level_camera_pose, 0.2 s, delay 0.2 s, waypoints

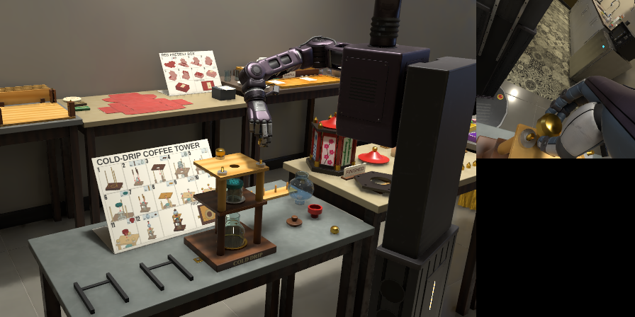R 86 420 1368, 1 100 1, 25 0 -97, 22, tips 12 20 104, 20 56 106, 5 55 105, -9 36 47, -18 35 43. Base. Camera 777, 1 33 94, 100 -3 0
R522605592501600501525500403022t500500500i500500500m500500500r500500500l500500500 B500500500

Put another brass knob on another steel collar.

R521609591500600500525500403008t501510498i499493498m500498499r501499501 B500500501
